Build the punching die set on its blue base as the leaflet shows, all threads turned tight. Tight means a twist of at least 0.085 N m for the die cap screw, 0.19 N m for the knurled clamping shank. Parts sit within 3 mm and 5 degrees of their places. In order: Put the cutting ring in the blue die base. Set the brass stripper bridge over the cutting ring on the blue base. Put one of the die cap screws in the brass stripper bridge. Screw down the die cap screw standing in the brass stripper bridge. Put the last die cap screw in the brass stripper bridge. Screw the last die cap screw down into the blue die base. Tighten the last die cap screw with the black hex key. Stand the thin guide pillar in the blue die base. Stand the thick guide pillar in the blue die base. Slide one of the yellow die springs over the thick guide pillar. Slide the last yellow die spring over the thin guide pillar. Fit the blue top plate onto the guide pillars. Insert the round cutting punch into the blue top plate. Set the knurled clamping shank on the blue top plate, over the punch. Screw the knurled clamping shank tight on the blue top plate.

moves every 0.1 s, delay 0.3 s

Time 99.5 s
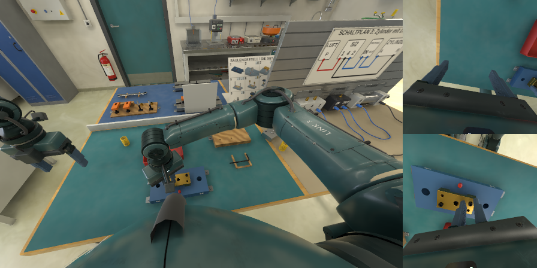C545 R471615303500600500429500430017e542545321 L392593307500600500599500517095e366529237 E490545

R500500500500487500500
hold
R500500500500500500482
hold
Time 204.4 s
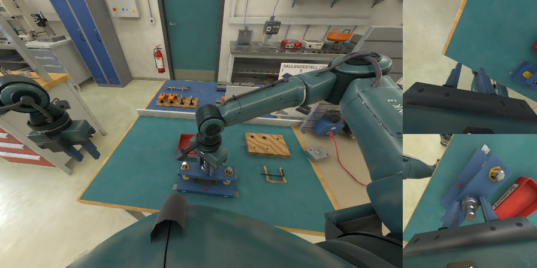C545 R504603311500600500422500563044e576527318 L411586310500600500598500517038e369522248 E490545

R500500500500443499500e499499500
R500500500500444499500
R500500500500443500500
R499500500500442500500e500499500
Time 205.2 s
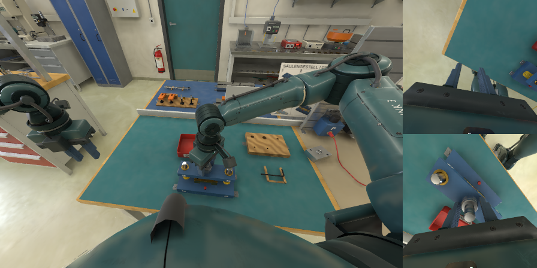C545 R504603311500600500444500417044e575527318 L411586310500600500598500517038e369522248 E490545

hold
R500501500500500500460
R500500500500500500460
R500500500500500500461
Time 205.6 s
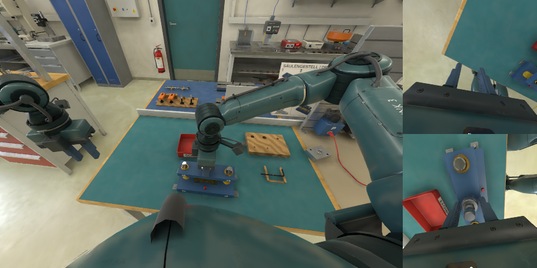C545 R504603311500600500491500400044e576527318 L411586310500600500598500517038e369522248 E490545

hold
R500500500500504500500
R500500500500523500500e500497500
R500500500500544500500
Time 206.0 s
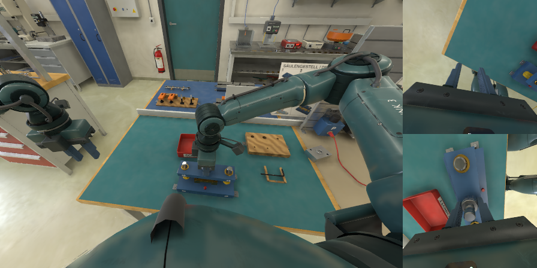C545 R504603311500600500491500400034e576527318 L411586310500600500598500517038e369522248 E490545

R500500500500555500500
R500500500500557501500e501499500
R500500500500557501500
R500500499500557500500
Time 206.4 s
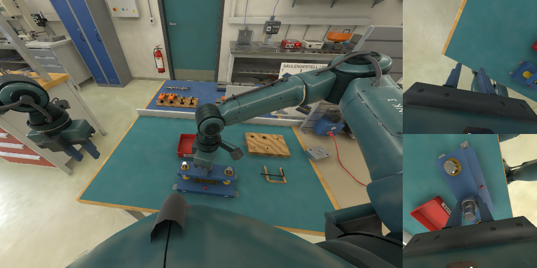C545 R504603311500600500461500408034e575527318 L411586310500600500598500517038e369522248 E490545

R500500499500557501500e500499499
R499500499500556501500
R499500499499557501500
R499500499499557501500
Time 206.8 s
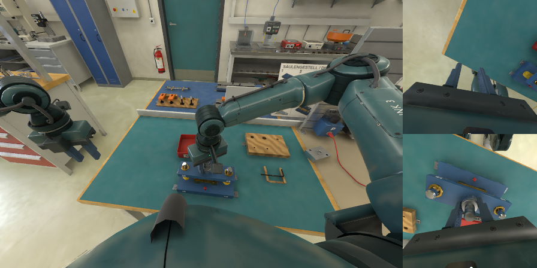C545 R504604311500600500406500467034e575528319 L411587310500600500598500517038e369522248 E490545

R499500499499557501500e500499500
R499500499500557501500
R499500499500557501500
R499500500500556501500
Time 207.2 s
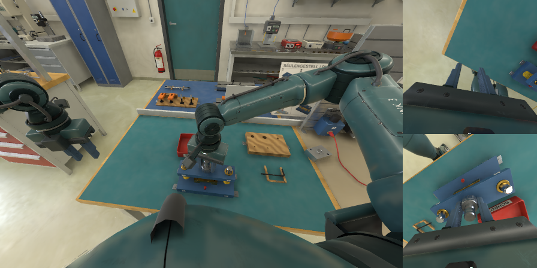C545 R504603311501600501411500546034e575526318 L411585310500600500598500517038e369522248 E490545

R498500500500557501500e499499500
R498500500500558501500
R498500500500557501500
R498500500500556501500
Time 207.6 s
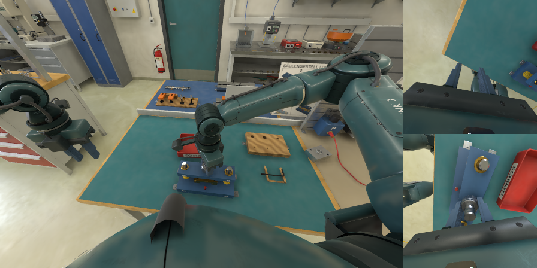C545 R504603311501600500473500596034e575527319 L411586310500600500598500517038e369522248 E490545

R498500500501557501500e500498500
R498500500501558501500
R499500501501557501500
R499500501500557501500e502501500
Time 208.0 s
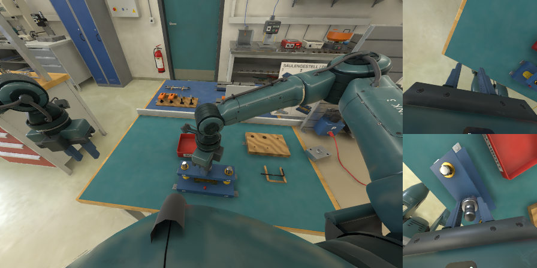C545 R504603311501600499552500585034e575527319 L411585310500600500598500517038e369522248 E490545

R499500501500558501500
R499500501501557500500
R499500501500557500500e500500500
R499500501500556501500
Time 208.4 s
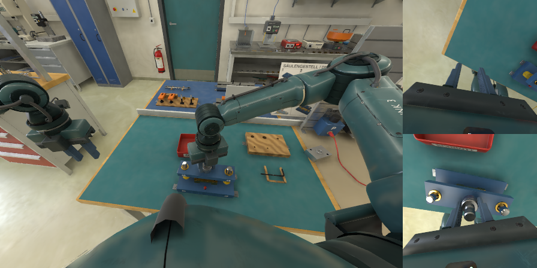C545 R504604311501600499598500520034e575527319 L411586310500600500598500517038e369522248 E490545

R499500501501557500500
R500500501500553500500e500498500
R500500501500535501500
R500500500501514500500
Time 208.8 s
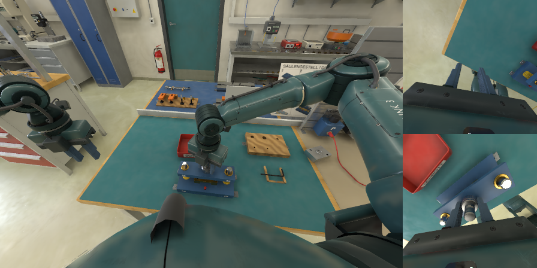C545 R504604311500600499581499442034e576528319 L411586310500600500598500517038e369522248 E490545

hold
hold
R500500500500500500510
hold
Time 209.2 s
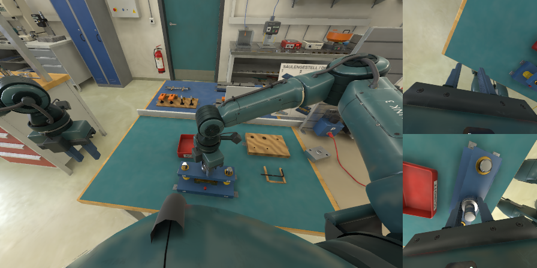C545 R504604311500600500542500409034e575528319 L411586310500600500598500517038e369522248 E490545

hold
hold
R500500500500496500500
R500500500500477500500
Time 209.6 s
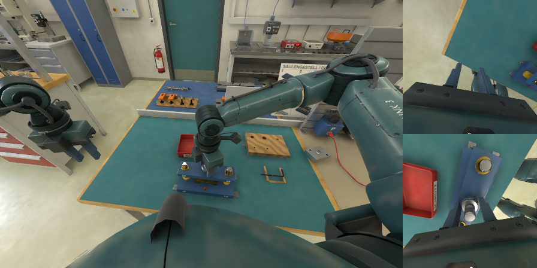C545 R504604311500600499542499409044e575528319 L411586310500600500598500517038e369522248 E490545

R500500500500456500500
R500500500501446500500
R500500500501444500500e500499500
R500500500500443500500
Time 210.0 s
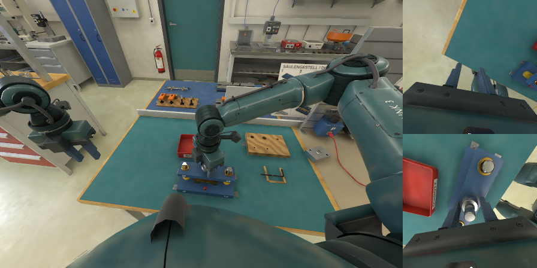C545 R504604311500600499554499416044e575528319 L411586310500600500598500517038e369522248 E490545

R500500500500442500500e499496499
R500500501500443500500
R500500500500444499500
R500499500500443499500
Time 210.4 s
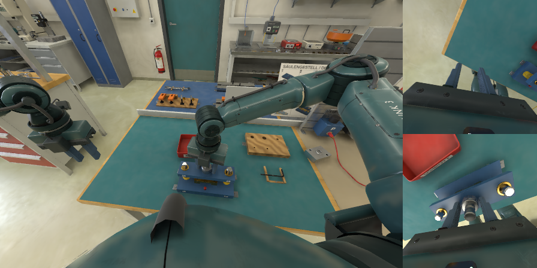C545 R504604311500600500598500480044e576528319 L411586310500600500598500517038e369522248 E490545

R500500500500443500500e499498500
R500500500500443500500
R500500500500443500500
R500500500500443500500e500500500
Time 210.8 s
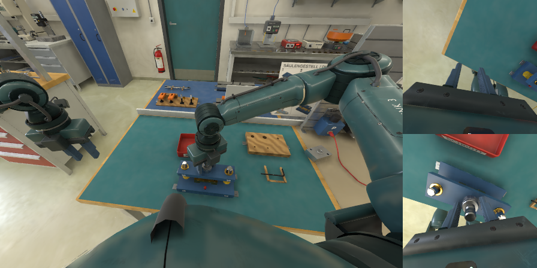C545 R504603311501600500582500558044e575527319 L411585311500600500598500517038e369522248 E490545

R500500500501443500500
R500500500501443500500
R500500500500443500500e499499500
R500500500500443500500
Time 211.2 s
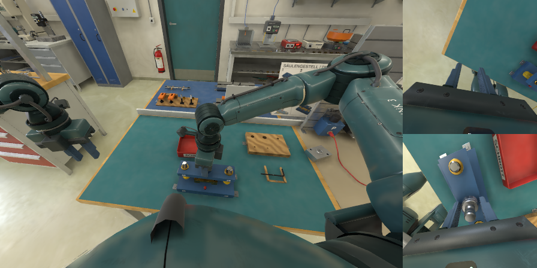C545 R504603311500600500513500599044e575527318 L411585310500600500598500517038e369522248 E490545

R500500500501443500500
R500501500501442500500
R500500500500443499500e498498500
R500500500500443499500
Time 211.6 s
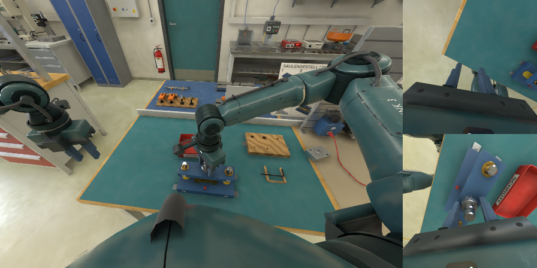C545 R504604311500600500437500577044e575527318 L411586310500600500598500517038e369522248 E490545

R500500500500443500500
R500500500500443500500e501499500
R500500500500443500500
R500500500501443500500
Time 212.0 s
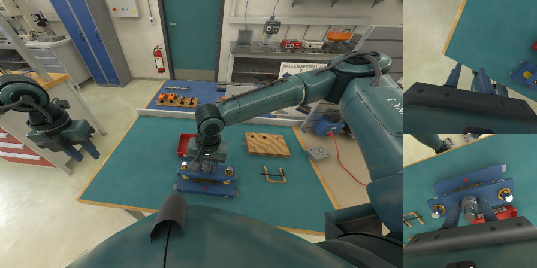C545 R504603311500600500400500506044e575526319 L411586310500600500598500517038e369522248 E490545

R500500500500443500500e501500500
R500500500500443500500
R500500500500447500500
R500500500500466500500e501499500
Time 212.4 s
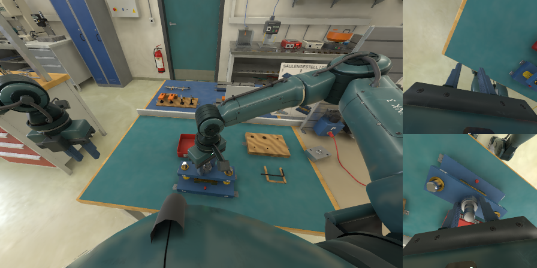C545 R504604311500600500428500431044e575527319 L411586310500600500598500517038e370522248 E490545

R500500500500487500500
hold
R500500500500500500460
R500500500500500500460
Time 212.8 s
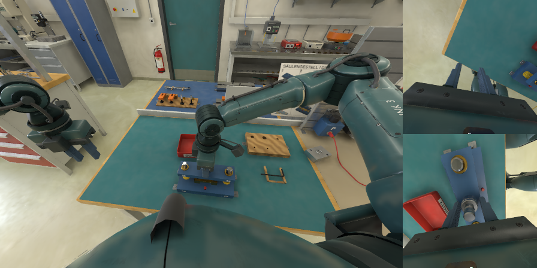C545 R504604311500600500489500401044e576527319 L411586310500600500598500517038e369522248 E490545

R500500500500500500460
R500500500500500500464
R500500500500504500500
R500500500500523500500
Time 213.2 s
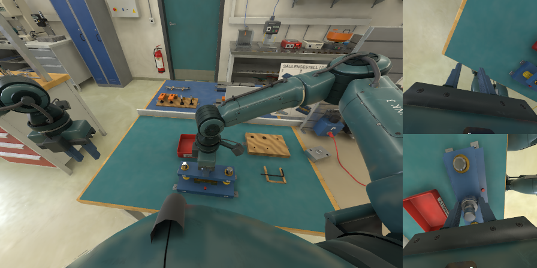C545 R504604311500600500491500400036e575527319 L411586310500600500598500517038e369522248 E490545

R500500500500544500500e500500500
R500500500500555500500
R500500500500556500500e500499500
R500500500500557500500
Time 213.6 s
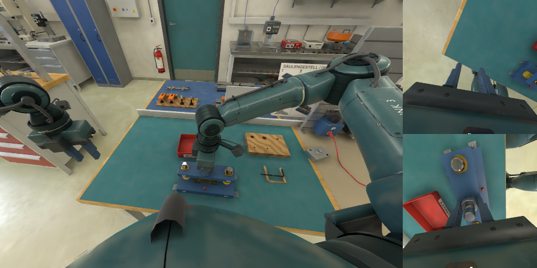C545 R504604311500600500479500402034e575527319 L411586310500600500598500517038e369522248 E490545

R500500500500557500500e500498500
R500500499500557501500
R499500499500556501500
R499500499500557501500e500500500
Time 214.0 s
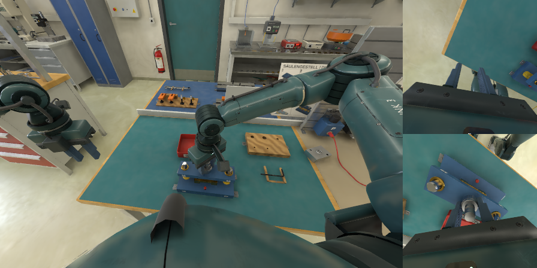C545 R504604311500600500415500448034e575527319 L411586310500600500598500517038e369522248 E490545

R499500500500557501500
R499500500500557501500
R499500500500557501500e500500500
R499500500500557501500
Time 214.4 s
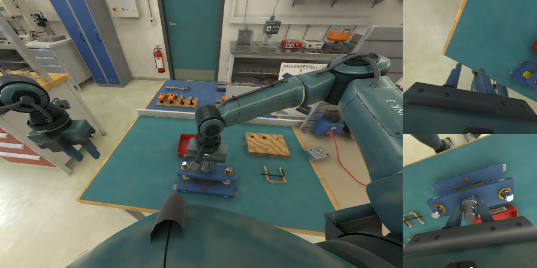C545 R504604311500600501404500527034e575527318 L411586310500600500598500517038e369522248 E490545

R499500500500557501500
R499500500500557501500e501501500
R498500500500557501500
R498500500500557501500e500499500
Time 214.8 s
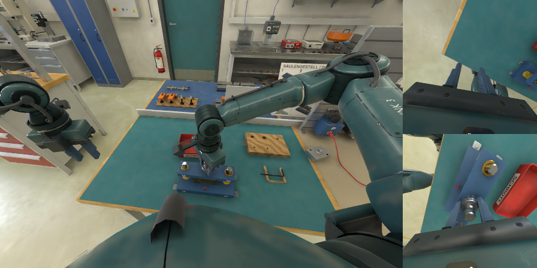C545 R504604311501600500454500589034e575527319 L411586310500600500598500517038e369522248 E490545

R498500500500557501500
R499500500501556501500
R499500500501556501500e500498499
R499500501500557501500
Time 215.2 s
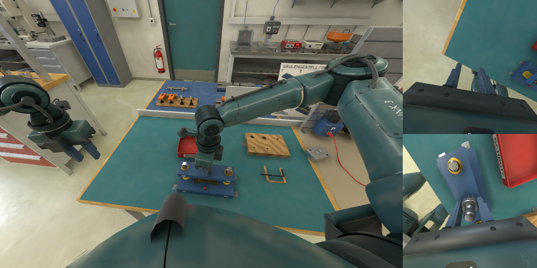C545 R504604311501600500534500594034e575528319 L411586310500600500598500517038e369522248 E490545

R499500501500557501500
R499500501500557500500
R499500501500557500500e500501501
R499500501500557501500
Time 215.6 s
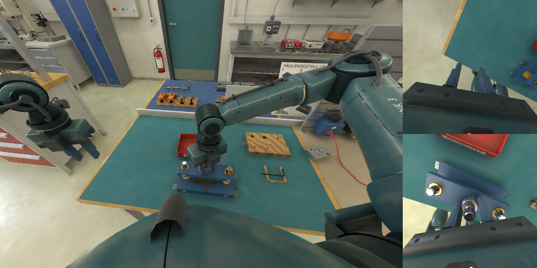C545 R504603311500600499592500540034e575526318 L411585310500600500598500517038e369522248 E490545

R499500501500557500500e500498500
R499500501500557500500
R500500501500553501500
R500500500500535501500
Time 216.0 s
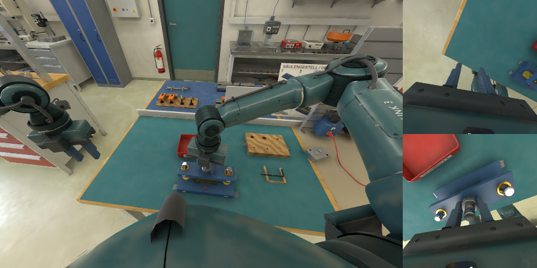C545 R504605311500600499591500459034e575529319 L411586311500600500598500517038e369522248 E490545

hold
hold
R500500500500500500500
hold
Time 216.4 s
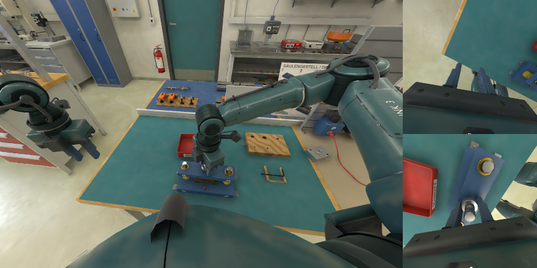C545 R504604311500600500544500410034e576528319 L411586310500600500598500517038e370522248 E490545

R500500500500500500510
hold
hold
hold
R500500500500497500500
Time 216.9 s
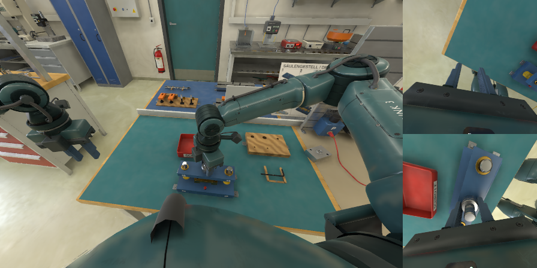C545 R504604311500600499542500409039e576528319 L411586310500600500598500517038e369522248 E490545

R500500500500479500500e499497500
R500500500500459500500
R500500500501450500500
R500500500500448500500e500499500
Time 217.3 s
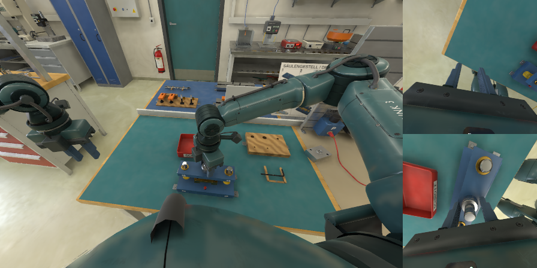C545 R504604311500600499543500410044e576528319 L411586310500600500598500517038e369522248 E490545

R500500500500447500500
R500500501500447500500
R500500500500448500500e499499500
R500500500500448500500
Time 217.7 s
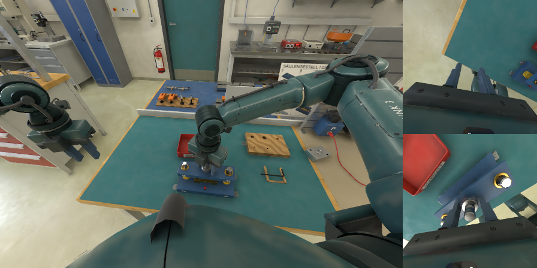C545 R504604311500600500589500455044e575528319 L411586310500600500598500517038e369522248 E490545

R500500500501448500500
R500500500501448500500
R500500500500447500500e499498500
R500500500500447499500
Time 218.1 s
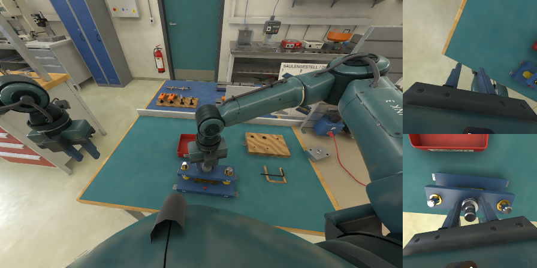C545 R504604311500600499596500530044e575527319 L411586310500600500598500517038e369522248 E490545

R500500500500447499500
R500500500500447500500e500500500
R500500500500447500500
R500500500501447500500
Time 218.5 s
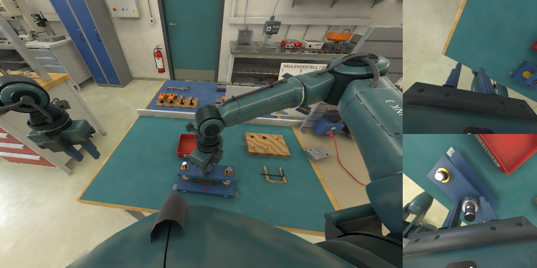C545 R504604311500600500549500587044e575527319 L411586310500600500598500517038e369522248 E490545

R500500500501447500500e500499500
R500500500500447500500
R500500500500447500500
R500500500500448500500e500498499
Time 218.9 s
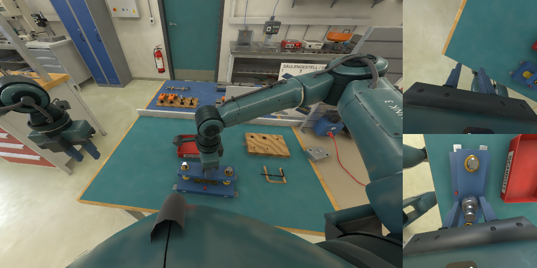C545 R504604311500600500476500597044e575528319 L411586310500600500598500517038e369522248 E490545

R500500500500447500500
R500499500500451500500
R500499500500468500500
hold
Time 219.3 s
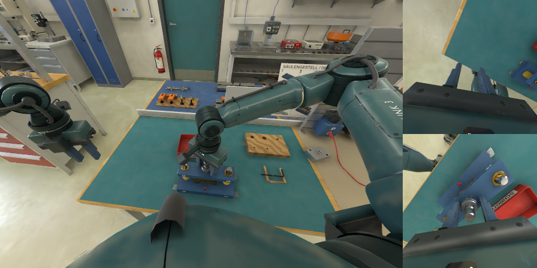C545 R504604311500600500415500553044e575527319 L411586310500600500598500517038e369522248 E490545

hold
R500500500500500500460
R500500500500500500460
R500500500500500500460
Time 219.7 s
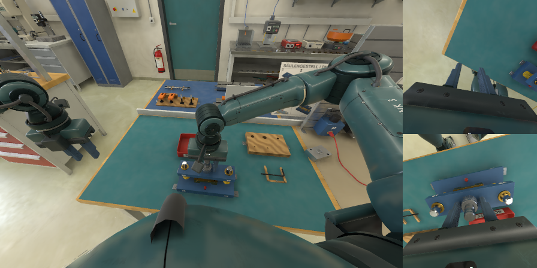C545 R504603311500600500400500509044e576527318 L411585310500600500598500517038e369522248 E490545

R499500500500500500465
R499500500500504500500
R499500500500521500500e498496500
R499500500500541500500
